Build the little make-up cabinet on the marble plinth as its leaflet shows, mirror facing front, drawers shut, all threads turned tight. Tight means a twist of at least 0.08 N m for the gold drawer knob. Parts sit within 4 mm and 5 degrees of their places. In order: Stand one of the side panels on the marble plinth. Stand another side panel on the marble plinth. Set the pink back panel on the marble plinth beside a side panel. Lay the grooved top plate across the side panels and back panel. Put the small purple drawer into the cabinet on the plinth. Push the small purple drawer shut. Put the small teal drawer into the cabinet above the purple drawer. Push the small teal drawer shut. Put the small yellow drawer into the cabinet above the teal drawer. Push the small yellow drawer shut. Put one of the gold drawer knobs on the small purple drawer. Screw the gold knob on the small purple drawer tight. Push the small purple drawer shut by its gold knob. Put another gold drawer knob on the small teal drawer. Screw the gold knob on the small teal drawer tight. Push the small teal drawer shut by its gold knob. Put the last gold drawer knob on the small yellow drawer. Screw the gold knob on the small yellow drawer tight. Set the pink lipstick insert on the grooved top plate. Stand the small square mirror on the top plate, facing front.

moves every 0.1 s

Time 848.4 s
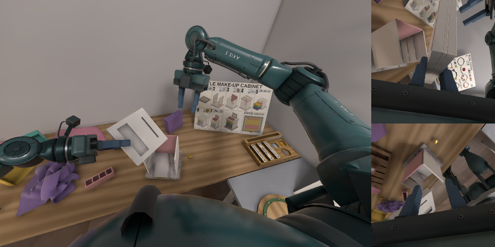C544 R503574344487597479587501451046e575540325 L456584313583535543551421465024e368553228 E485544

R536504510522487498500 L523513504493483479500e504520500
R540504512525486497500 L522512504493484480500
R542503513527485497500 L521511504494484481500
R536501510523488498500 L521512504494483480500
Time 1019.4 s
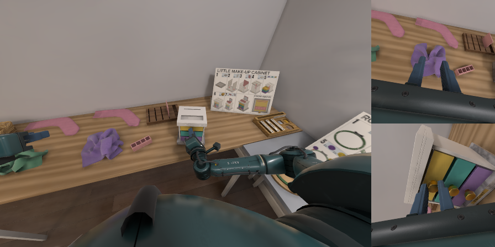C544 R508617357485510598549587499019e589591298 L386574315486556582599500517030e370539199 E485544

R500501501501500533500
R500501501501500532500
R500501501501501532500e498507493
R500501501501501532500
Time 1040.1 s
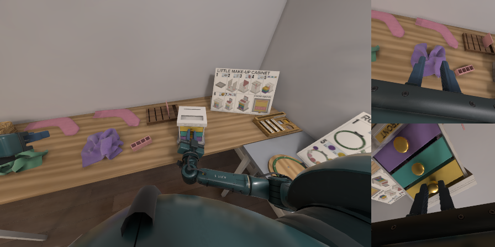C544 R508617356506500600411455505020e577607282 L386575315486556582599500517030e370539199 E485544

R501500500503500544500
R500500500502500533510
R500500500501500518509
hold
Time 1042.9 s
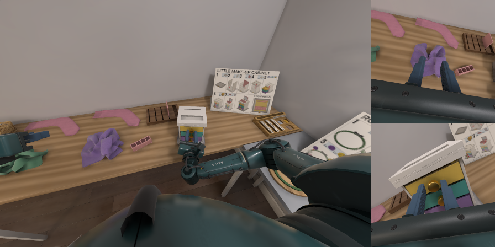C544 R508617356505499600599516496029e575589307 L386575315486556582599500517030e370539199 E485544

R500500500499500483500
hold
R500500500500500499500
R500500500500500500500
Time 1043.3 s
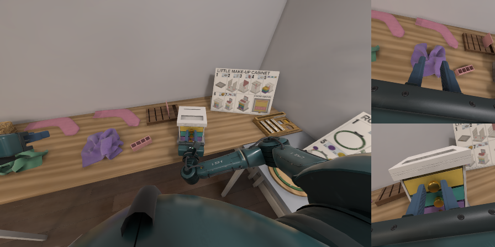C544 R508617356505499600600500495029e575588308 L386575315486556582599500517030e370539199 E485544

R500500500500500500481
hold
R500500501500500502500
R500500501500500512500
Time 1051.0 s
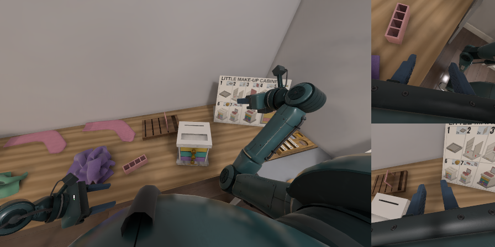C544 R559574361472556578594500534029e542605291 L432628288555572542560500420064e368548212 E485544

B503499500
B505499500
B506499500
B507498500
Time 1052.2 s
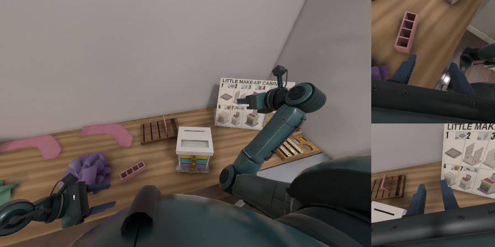C544 R559574361472556578594500534029e542605290 L432628288555572541560500420064e368548212 E485544

B511497500
B511497500
B511497500
B510498500
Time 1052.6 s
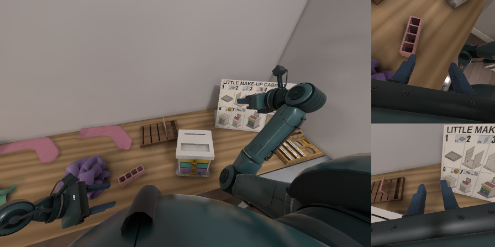C544 R559574361472556578594500534029e542605290 L432628288555572541560500420064e368548212 E485544

B510498500
B509498500
B509498500
B509498500
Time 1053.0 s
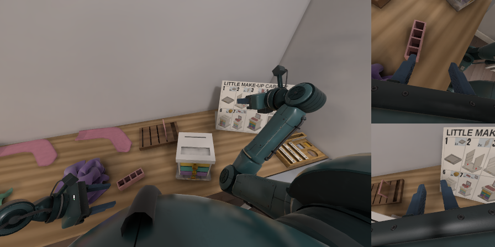C544 R559574361472556578594500534029e542605290 L432628288555572541560500420064e368548212 E485544

B508498500
B507498500
L500500500 B506498500
B506499500
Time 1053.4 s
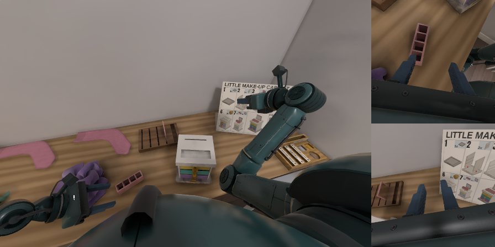C544 R559574361472556578594500534029e542605290 L432628288555572541560500420064e368548212 E485544

B505499500
B504499500
hold
B502500500
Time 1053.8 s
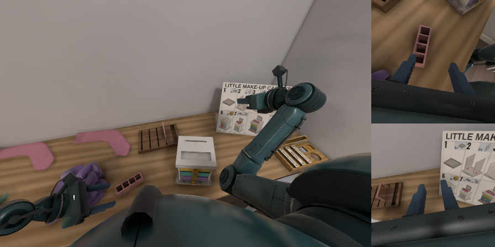C544 R559574361472556578594500534029e542605290 L432628288555572541560500420064e368548212 E485544

hold
hold
hold
B501499500
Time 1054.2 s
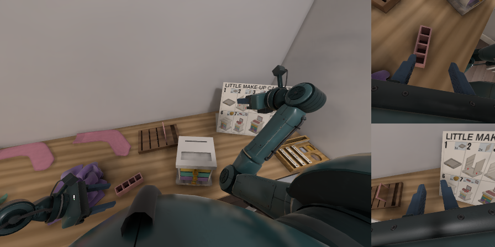C544 R559574361472556578594500534029e542605290 L432628288555572541560500420064e368548212 E485544

B502499500
B503499500
B503500500
B504500500
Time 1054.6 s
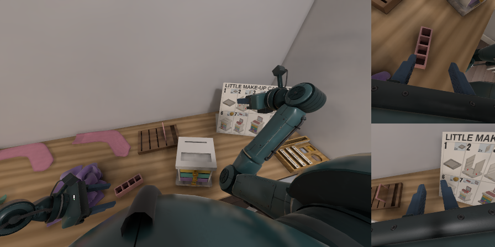C544 R559574361472556578594500534029e542605290 L432628288555572541560500420064e368548212 E485544

B504499500
B504499500
B504499500
B505499500
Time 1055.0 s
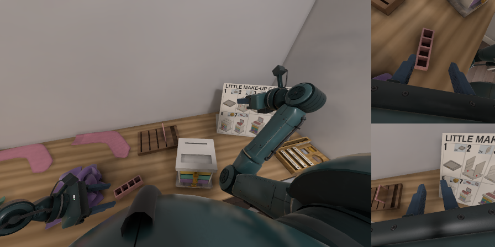C544 R559574361472556578594500534029e542605290 L432628288555572541560500420064e368548212 E485544

B505498500
B505499500
L500500500 B505499500
B506499500
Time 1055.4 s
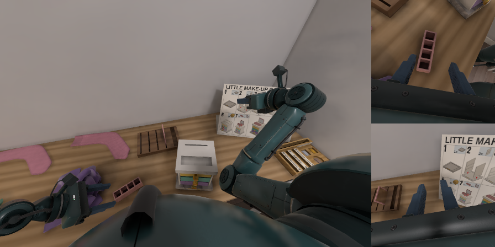C544 R559574361472556578594500534029e542605290 L432628288555572541560500420064e368548212 E485544

B506498500
B505499499
B504499499
B504499500
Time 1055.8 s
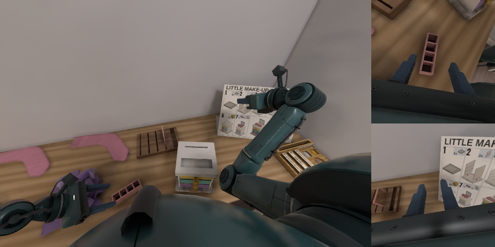C544 R559574361472556578594500534029e542605290 L432628288555572541560500420064e368548212 E485544

B504499501
B504499500
B504499500
B503499500
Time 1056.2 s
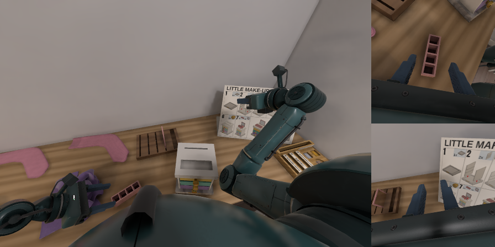C544 R559574361472556578594500534029e542605290 L432628288555572541560500420064e368548212 E485544

B503500500
hold
B502500500
hold
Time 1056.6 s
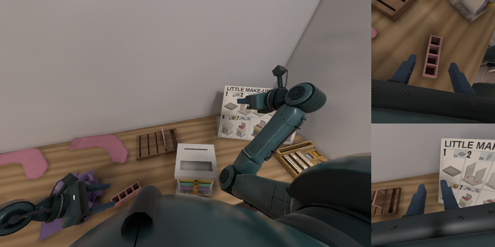C544 R559574361472556578594500534029e542605290 L432628288555572541560500420064e368548212 E485544

hold
hold
L500505499
L501511499
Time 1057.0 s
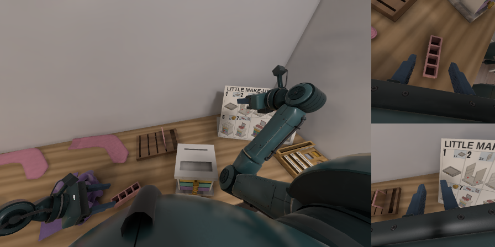C544 R559574361472556578594500534029e542605290 L432629288555572542560500420064e368548212 E485544

L501513499
L501511499
L500507499
hold
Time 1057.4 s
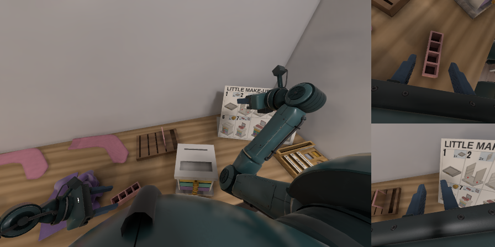C544 R559574361472556578594500534029e542605290 L432633287555572541560500420064e368550214 E485544

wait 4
L500499500
hold
hold
hold
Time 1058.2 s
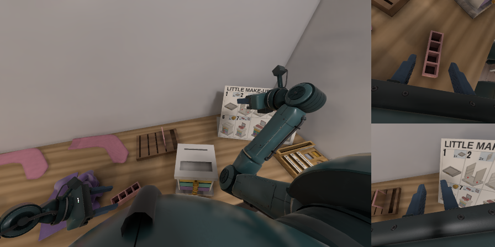C544 R559574361472556578594500534029e542605290 L432633287555572541560500420064e368550214 E485544

L504506503
L509512506500500501500
L512517508500500502500
L513518509
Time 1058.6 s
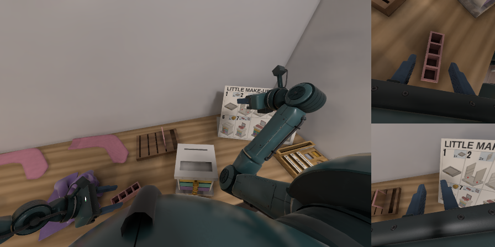C544 R559574361472556578594500534029e542605290 L435638289554573541560501420064e368554219 E485544

L512517509
L510513508
L505507504
hold
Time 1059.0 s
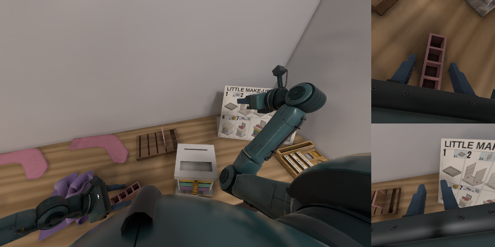C544 R559574361472556578594500534029e542605290 L440643292554573542560501420064e369559224 E485544

hold
L500500500500500500460
L500500500500500500460
L500500500500500500460
L500500500500500500460
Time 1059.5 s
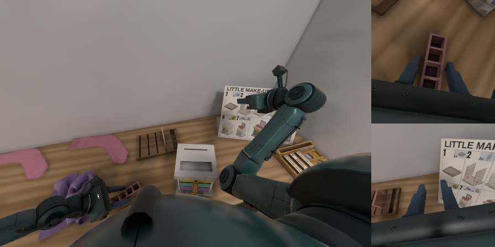C544 R559574361472556578594500534029e542605290 L440643293554573542560501420045e369559224 E485544

L500500500500500500460
L500500500500500500464
hold
hold
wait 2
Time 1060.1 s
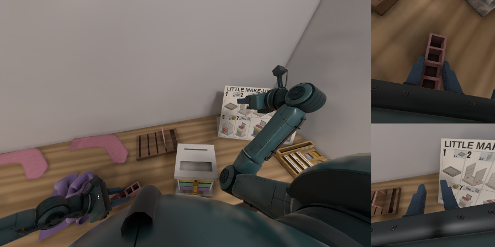C544 R559574361472556578594500534029e542605290 L440643293554573542560501420034e369559224 E485544

Re507503498
Re519507494
R500499500e529509491
Re532508490
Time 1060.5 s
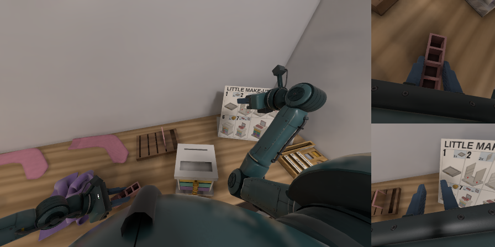C544 R559574361472556578594500534029e549607288 L440643293554573542560501420034e369559224 E485544

Re528506491
R499500500
hold
hold
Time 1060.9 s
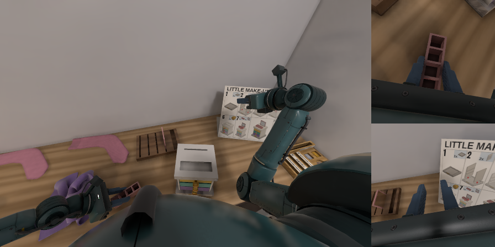C544 R559574361472556578594500534029e556609286 L440643293554573542560501420034e369559224 E485544

hold
L500491500
L501479500
L507465501500502500500
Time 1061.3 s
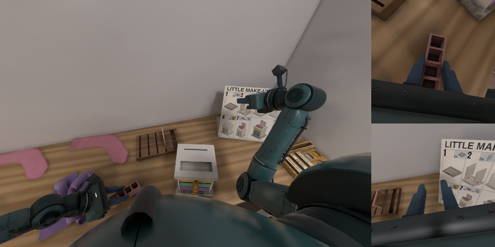C544 R559574361472556578594500534029e556609286 L440637292554573541560501420034e369557223 E485544

L515457502500504500500
L524451503500507500500
L529449504500508499500e500490513
L531448504500509499500
